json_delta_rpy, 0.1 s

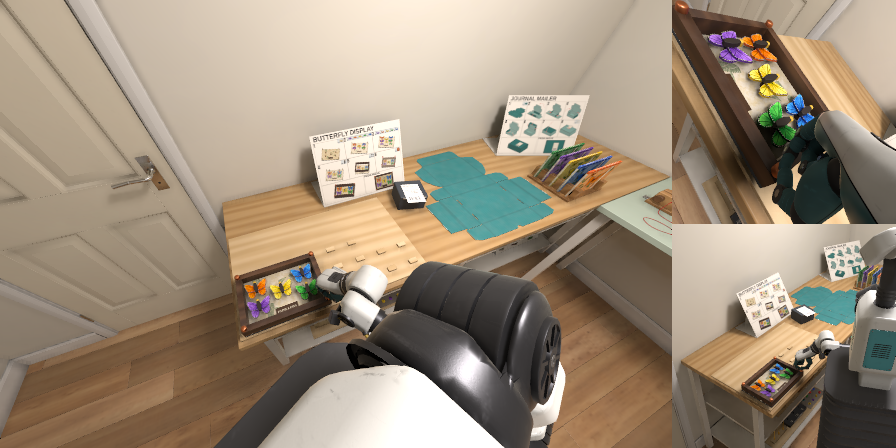R 274 -263 53, 4 1 -100, 99 11 4, 0, tips 17 40 105, 20 50 107, 7 44 67, -10 41 59, -21 41 53. Base. Head -46 49. Camera 44 -60 739, 46 -47 -75, -72 -70 0

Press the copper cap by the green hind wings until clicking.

{"arm": {"position": {"x": 0.0, "y": -0.1, "z": 0.4}, "middle": {"middle_x": 0.0, "middle_y": 1.0, "middle_z": -1.1}}}
